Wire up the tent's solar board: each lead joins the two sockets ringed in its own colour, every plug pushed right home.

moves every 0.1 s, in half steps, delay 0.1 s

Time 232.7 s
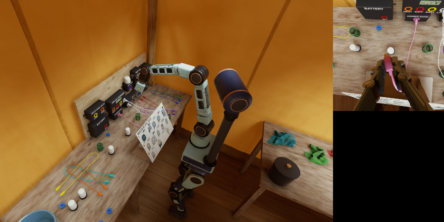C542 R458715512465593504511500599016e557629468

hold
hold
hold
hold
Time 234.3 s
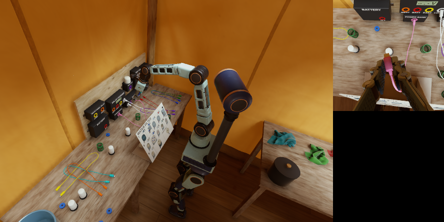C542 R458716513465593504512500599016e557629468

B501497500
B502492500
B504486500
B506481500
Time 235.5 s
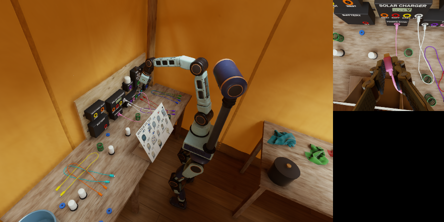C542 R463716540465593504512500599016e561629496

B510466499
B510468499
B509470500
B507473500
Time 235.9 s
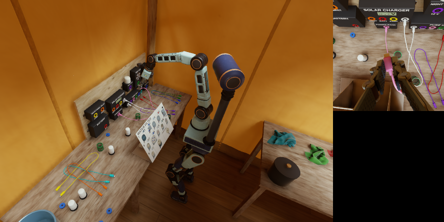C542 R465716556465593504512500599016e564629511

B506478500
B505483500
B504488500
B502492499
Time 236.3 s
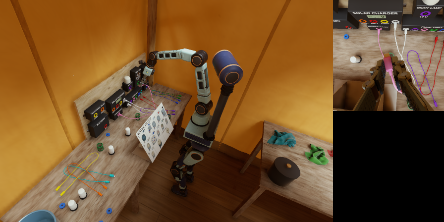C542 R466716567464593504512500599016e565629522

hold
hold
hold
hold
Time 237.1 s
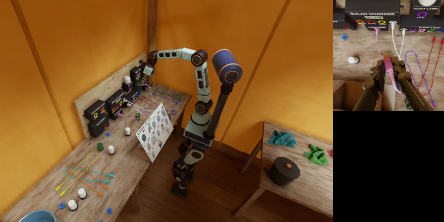C542 R467716569465593504512500599016e566629524

R500554513501504504500
R500582519502506507500
R502600526501508509500
R504612531502512511500
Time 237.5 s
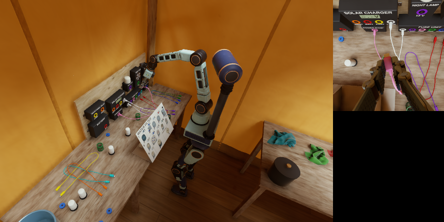C542 R467726571462592506515500599016e564630526

R505616535504514514500
R503614539505514516500
R501612545505516516500
R501610551505516516500
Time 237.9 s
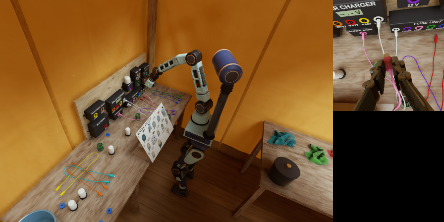C542 R467751579454588512524500597016e558635536

R499606557506516515500
R499604563506514515500
R497600569504512514500
R494594574504512512500
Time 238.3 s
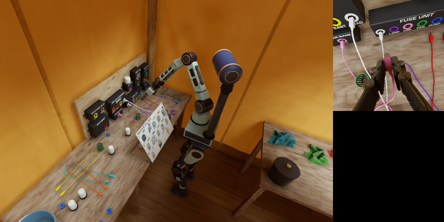C542 R467775591447582521536499593016e555648558

R488592578505510510500
R471582572
R456564561
R451544544
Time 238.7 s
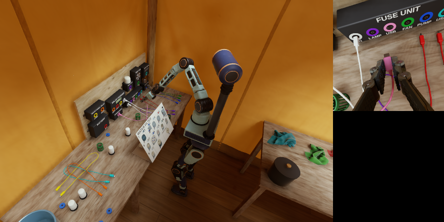C542 R464794607443578526541500591016e554669576

R456524529
R474508514
R490500503
hold
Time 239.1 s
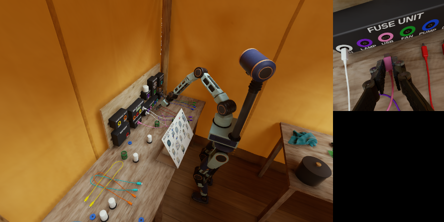C538 R486777614443578525540500592016e579654580

hold
R491500507499500502500
R481500516
R476500519501500503500
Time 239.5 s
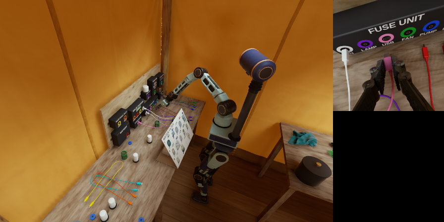C538 R485776615442578525540500592016e579654580

R477498515
R483498513501502503500
R483498511
R485500507
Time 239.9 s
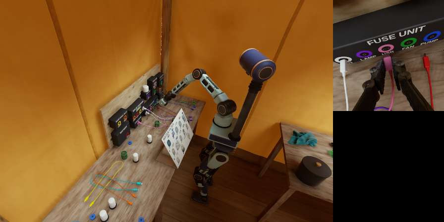C538 R481776618441577526540500592016e576657580

R487500506
R489500507
R490500505
R487500506
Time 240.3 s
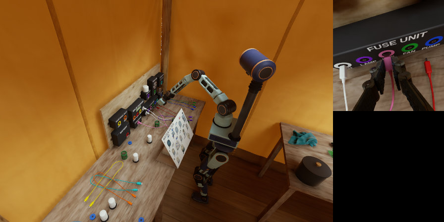C538 R478776620441577526540500592016e574658579

R483500506
R480500508
R478500509
hold
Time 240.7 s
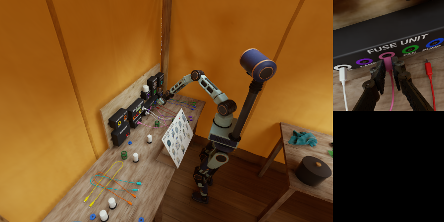C538 R477776620442577525540501591016e572659577

hold
hold
hold
R492500504
R499500502501500503519
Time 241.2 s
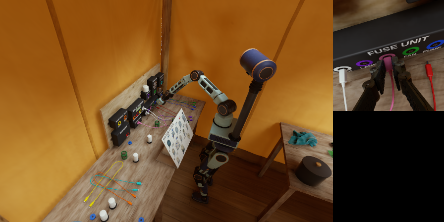C538 R476776620442577525540500591016e571659577

R500498500
hold
hold
hold
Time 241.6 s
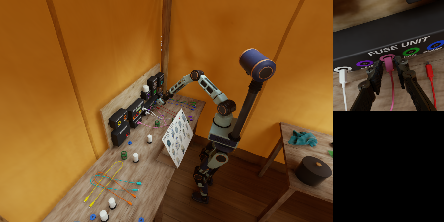C538 R476776620441577526540500592034e572659578

hold
R503498499
R517482495
R533466491
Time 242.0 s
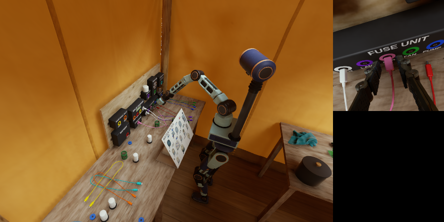C538 R477776620441577526540500592035e573659578

R566462488
R592470487499504497500
R596476510496508494500
R574484536495512492500
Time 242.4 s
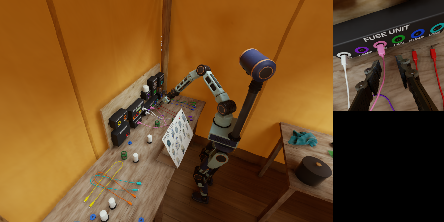C538 R492768618442577527543500591035e583648579

R519502569493516489500
R466518586493518489500
R453546570495514490500
R467568543496510492500
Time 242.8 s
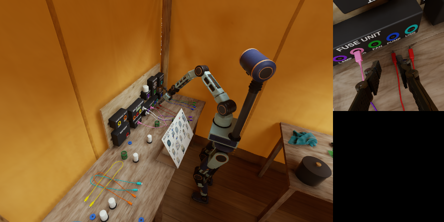C538 R494770633451582529552501585035e579647576

R485568522
R493554506
R500532500
R500510500
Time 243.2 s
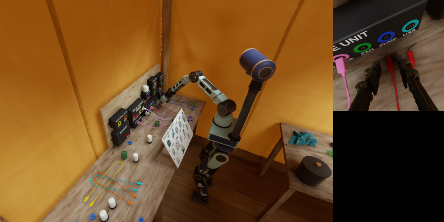C538 R491783637454584529555501584035e570660577

hold
hold
R498500499500502500486
R497504501
R495506502501500498500
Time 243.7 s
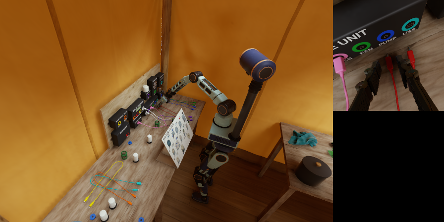C538 R491783637454584530556501583034e569661577

R497510503
R496510500
R498510499
R498510499
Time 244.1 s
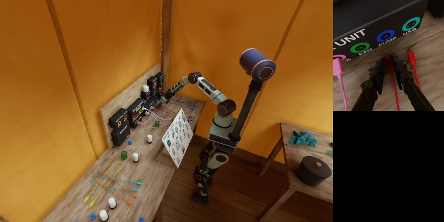C538 R490785637455584530556500583021e568663576

R500512500
R500512500
R500512500
R500510500
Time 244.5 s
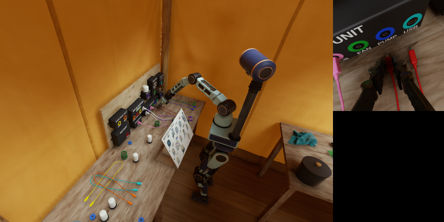C538 R490787637455584530556500583021e568665577

R500510500
R500500500
hold
hold
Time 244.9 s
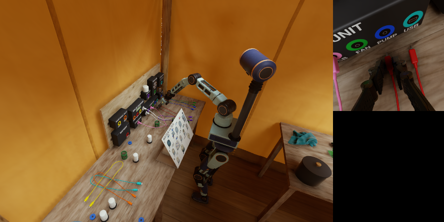C538 R490788637455584530555500583021e568666577

hold
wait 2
R500500500500500500479
hold
hold
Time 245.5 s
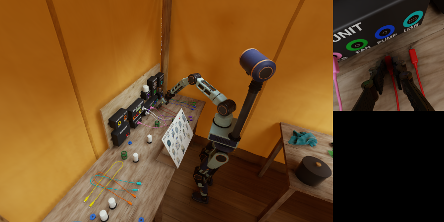C538 R490788637455584530556500583015e567666577

hold
hold
hold
R500476500
